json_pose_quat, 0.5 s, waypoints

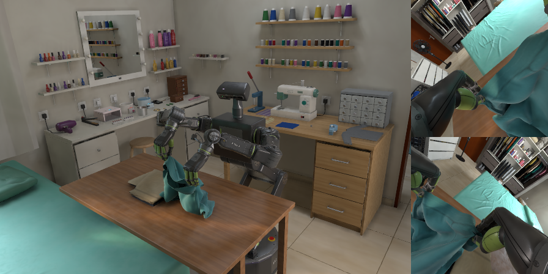R 584 -40 1031, 5 0 -100, 100 4 5, 1, tips 18 33 123, 21 51 126, 3 47 126, -13 47 121, -27 49 109. L 621 150 974, 4 -5 -100, -99 16 -4, 0, tips 15 -42 125, 22 -52 126, 5 -49 125, -12 -47 122, -28 -49 109. Base. Camera 1560 1026 1644, -72 -60 -34, -63 78 -5
{"right": {"position": [0.584, -0.040, 1.031], "rotation": [0.018, 0.693, 0.720, 0.017], "gripper": 0.001, "thumb": [0.018, 0.033, 0.123], "index": [0.021, 0.051, 0.126], "middle": [0.003, 0.047, 0.126], "ring": [-0.013, 0.047, 0.121], "little": [-0.027, 0.049, 0.109]}, "left": {"position": [0.621, 0.150, 0.974], "rotation": [0.000, 0.649, -0.760, 0.030], "gripper": 0.000, "thumb": [0.015, -0.042, 0.125], "index": [0.022, -0.052, 0.126], "middle": [0.005, -0.049, 0.125], "ring": [-0.012, -0.047, 0.122], "little": [-0.028, -0.049, 0.109]}, "base": [0.000, 0.000, 0.000]}

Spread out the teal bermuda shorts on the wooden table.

{"right": {"position": [0.581, -0.024, 1.062], "rotation": [0.019, 0.693, 0.720, 0.018], "gripper": 0.000, "thumb": [0.021, 0.075, 0.100], "index": [0.018, 0.022, 0.111], "middle": [0.006, 0.033, 0.118], "ring": [-0.012, 0.047, 0.121]}, "left": {"position": [0.597, 0.203, 1.040], "rotation": [-0.016, 0.685, -0.728, 0.029], "thumb": [0.022, -0.086, 0.095], "index": [0.018, -0.024, 0.111], "middle": [0.005, -0.037, 0.118], "ring": [-0.012, -0.046, 0.122]}}
